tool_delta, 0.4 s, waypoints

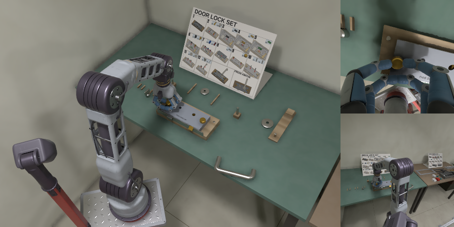R -121 1085 931, 0 100 -1, 93 0 -38, 19, tips 18 -17 129, 18 18 130, -18 5 128, -18 -5 128. Base. Camera 1143, -8 77 63, 100 10 0

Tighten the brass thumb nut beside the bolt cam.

R500498500499501509485t501521488i500471478m500474479r500526479 B500500500
